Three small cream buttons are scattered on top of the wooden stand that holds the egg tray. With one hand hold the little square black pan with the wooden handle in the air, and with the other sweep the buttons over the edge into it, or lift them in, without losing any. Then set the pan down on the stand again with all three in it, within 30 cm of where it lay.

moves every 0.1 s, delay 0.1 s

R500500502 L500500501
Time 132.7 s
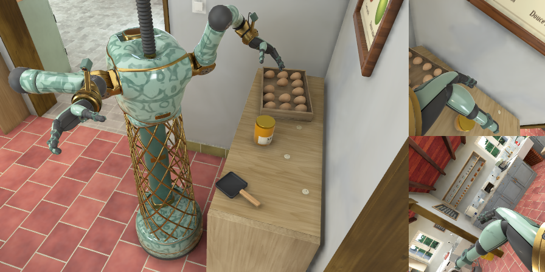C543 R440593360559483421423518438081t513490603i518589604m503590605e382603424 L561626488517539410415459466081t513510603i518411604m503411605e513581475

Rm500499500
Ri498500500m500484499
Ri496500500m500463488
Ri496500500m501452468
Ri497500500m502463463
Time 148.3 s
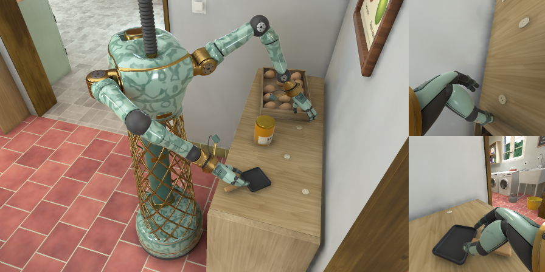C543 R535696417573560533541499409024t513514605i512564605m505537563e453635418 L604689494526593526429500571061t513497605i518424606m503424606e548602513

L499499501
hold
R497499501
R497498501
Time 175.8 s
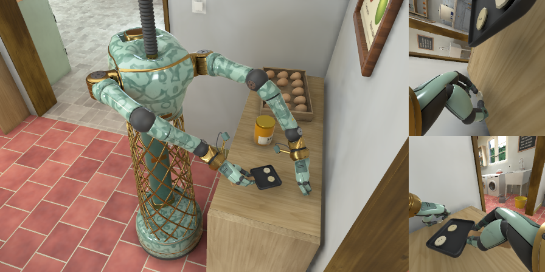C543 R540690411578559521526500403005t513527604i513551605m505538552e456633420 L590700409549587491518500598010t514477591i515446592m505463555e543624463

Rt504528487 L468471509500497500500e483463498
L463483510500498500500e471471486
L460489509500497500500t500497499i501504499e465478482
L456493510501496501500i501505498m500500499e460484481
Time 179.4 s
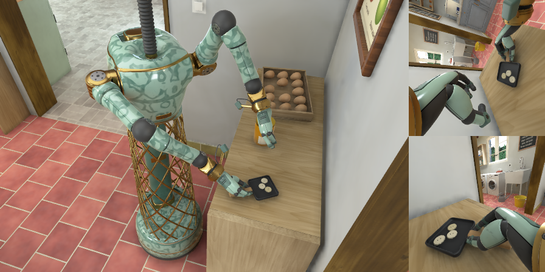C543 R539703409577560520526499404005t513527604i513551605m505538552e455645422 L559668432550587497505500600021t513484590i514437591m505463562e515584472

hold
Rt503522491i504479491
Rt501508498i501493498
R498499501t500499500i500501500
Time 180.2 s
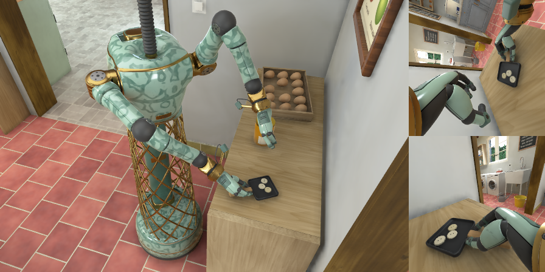C543 R539703409577560521526499404009t513525605i513554605m505538552e455645422 L559669432550587497505500600021t513484590i514437591m505463562e515584472

R498493501m500498506
R498487501t499492500i500508500m500500505
R495477499m500500505
R490468497m500500505
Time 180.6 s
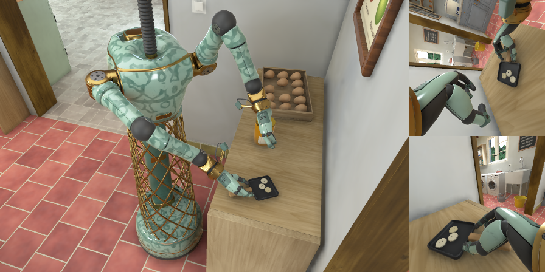C543 R539700409577560520526499403025t513513605i513565605m505537557e455643421 L559668432550587497505500600021t513484590i514437591m505463562e515584472

R479464491
R469465486
R469472485
R475481488
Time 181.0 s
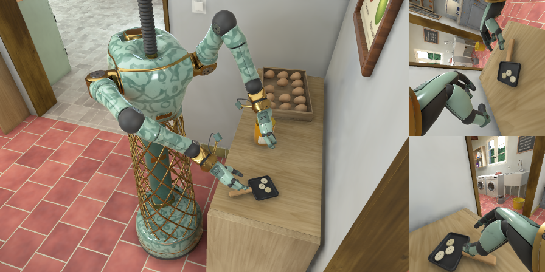C543 R532686405577560520526499403025t513513605i513565606m505537562e448628414 L559669432550587497505500600021t513484590i514437591m505463562e515584472

R486490494
hold
hold
R499500501
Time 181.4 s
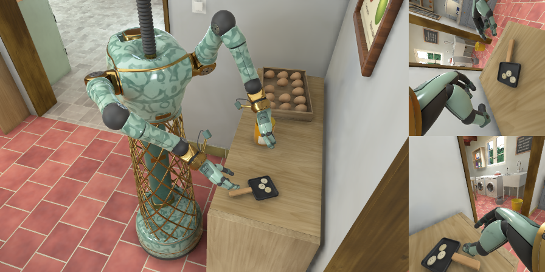C543 R525680401577560521526499403025t513513605i513565606m505537562e442623411 L559668432550587497505500600021t513484590i514437591m505463562e515584472

hold
hold
hold
hold
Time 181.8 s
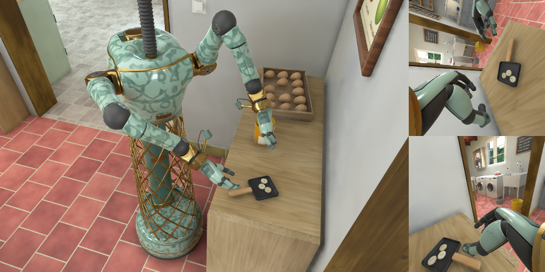C543 R525680401577560521526499404025t513513605i513565606m505537562e441623411 L559668432550587497505500600021t513484590i514437591m505463562e515584472

hold
hold
hold
hold
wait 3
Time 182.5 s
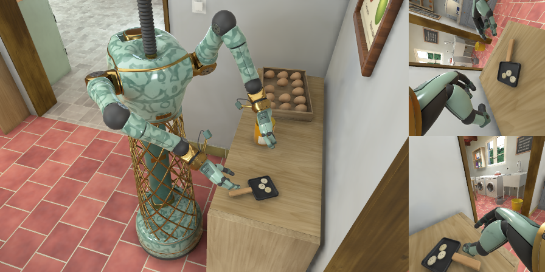C543 R525680401577560521526499404025t513513605i513565606m505537562e442623411 L559668432550587497505500600021t513484590i514437591m505463562e515584472

hold
hold
hold
hold
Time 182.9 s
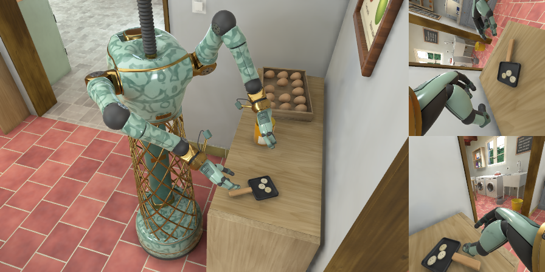C543 R525680401577560521526499404025t513513605i513565606m505537562e442623411 L559668432550587497505500600021t513484590i514437591m505463562e515584472

done
